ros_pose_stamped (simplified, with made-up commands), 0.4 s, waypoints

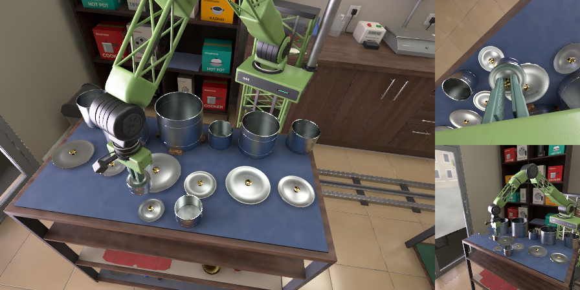R 965 -66 1026, 0 0 -100, 0 -100 0, 13. Base. Camera 1209 311 1610, -62 -31 -72, -50 86 6
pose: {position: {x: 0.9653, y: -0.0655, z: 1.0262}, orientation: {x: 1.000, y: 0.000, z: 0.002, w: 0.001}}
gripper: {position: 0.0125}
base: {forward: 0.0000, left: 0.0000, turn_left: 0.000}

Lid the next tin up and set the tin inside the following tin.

pose: {position: {x: 0.9210, y: 0.0110, z: 1.0405}, orientation: {x: 1.000, y: 0.000, z: 0.001, w: 0.000}}
gripper: {position: 0.0004}
base: {forward: 0.0000, left: 0.0001, turn_left: 0.000}
